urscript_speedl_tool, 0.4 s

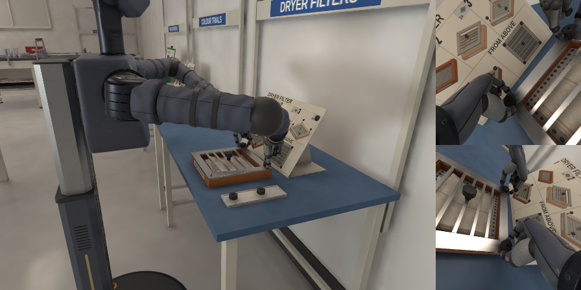R 195 471 1030, 0 100 0, 5 0 100, 11, tips 15 29 124, 15 66 125, 7 44 63, -10 41 57, -21 40 52. L 118 471 1246, -1 100 1, -100 -1 -2, 12, tips 14 -28 124, 20 -65 126, 7 -44 63, -10 -41 57, -22 -41 52. Base. Camera 1388, 0 36 93, 100 0 0

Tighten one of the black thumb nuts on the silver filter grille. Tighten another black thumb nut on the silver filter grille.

speedl(in_tool([0.002, 0.000, 0.000, 0.02, 0.00, 0.90]), a=5) # right
rq_move(255) # right
set_thumb([0.001, 0.007, -0.005]) # right
set_index([0.001, -0.005, -0.005]) # right
set_middle([0.000, 0.000, 0.000]) # right
set_ring([0.000, 0.000, 0.000]) # right
set_little([-0.001, 0.002, -0.002]) # right
speedl(in_tool([0.001, 0.001, 0.000, 0.00, 0.01, 0.91]), a=5) # left
rq_move(255) # left
set_thumb([0.003, -0.005, -0.001]) # left
set_index([0.003, 0.001, -0.001]) # left
set_middle([0.000, 0.000, 0.000]) # left
set_ring([0.000, -0.006, -0.003]) # left
set_little([0.000, 0.000, 0.000]) # left
set_base([0.000, 0.000, 0.000])
